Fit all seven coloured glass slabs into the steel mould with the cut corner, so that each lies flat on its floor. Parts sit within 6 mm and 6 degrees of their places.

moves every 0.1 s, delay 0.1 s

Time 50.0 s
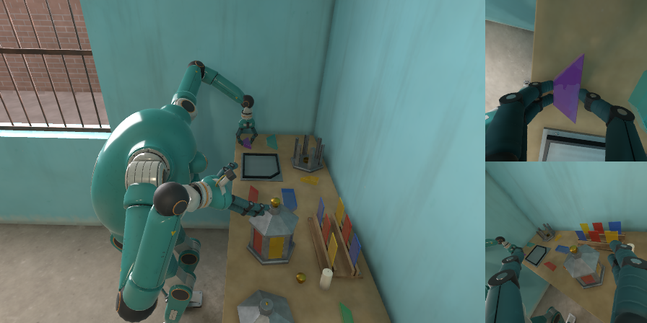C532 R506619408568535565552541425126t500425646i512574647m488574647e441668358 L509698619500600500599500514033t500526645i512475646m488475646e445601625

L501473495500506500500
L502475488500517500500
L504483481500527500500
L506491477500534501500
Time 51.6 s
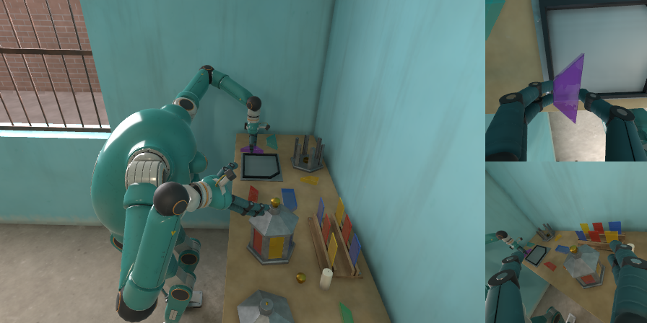C532 R506619408568535565552541425126t500425646i512574647m488574647e441668358 L517686581500600500480500402033t500525645i512475646m488475646e458606624

L506501474500537500500e521508496
L506500474500537500500
L506499474500538500500
L506500474499538500500
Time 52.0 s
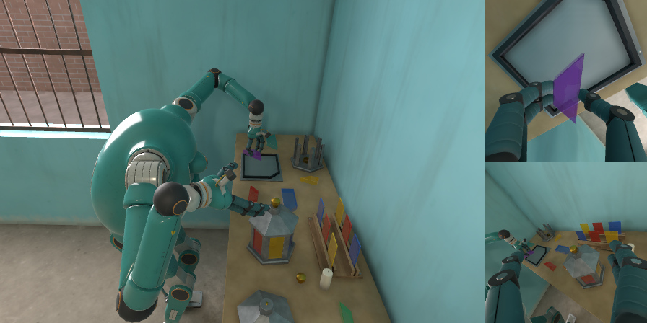C532 R506619408568535565552541425126t500425646i512574647m488574647e441668358 L519687569500600501430501429033t500525645i512475646m488475646e467609622

L506500474499538500500
L506501475500537500500
L506502476500535500500
L505504482500527500500
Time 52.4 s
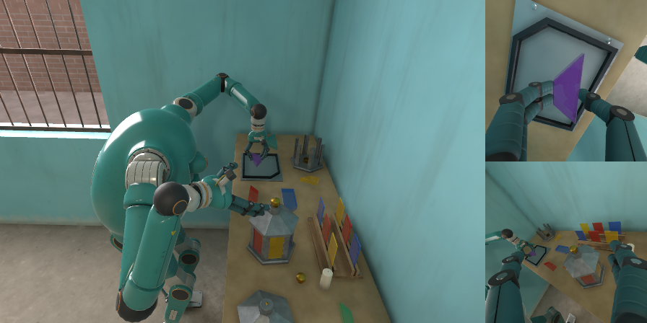C532 R506619408568535565552541425126t500425646i512574647m488574647e441668358 L521687558500600500402500478033t500525645i512475646m488475646e477614619

L503506488500518500500
L501506494500509500500
L500504498
L500502500
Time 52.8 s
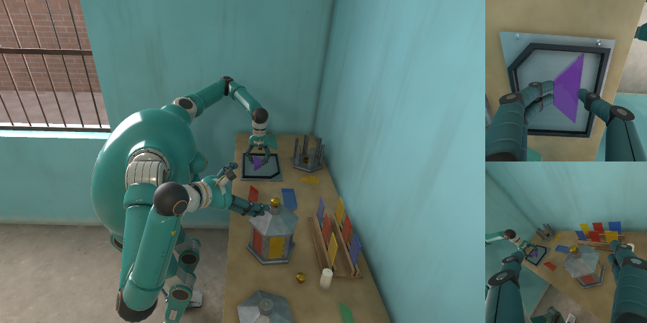C532 R506619408568535565552541425126t500425646i512574647m488574647e441668358 L522689553500600501400500502033t500525645i512475646m488475646e483617616

L500501500
hold
L500500500
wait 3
L500501500
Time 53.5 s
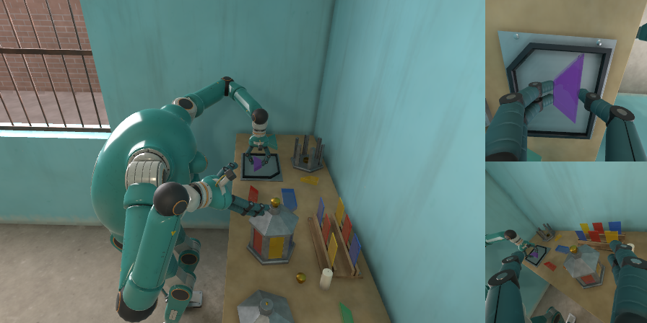C532 R506619408568535565552541425126t500425646i512574647m488574647e441668358 L522690553500600501400500501033t500525645i512475646m488475646e483618616

L499504500500501500500
L499505500
L500504500
L500504501
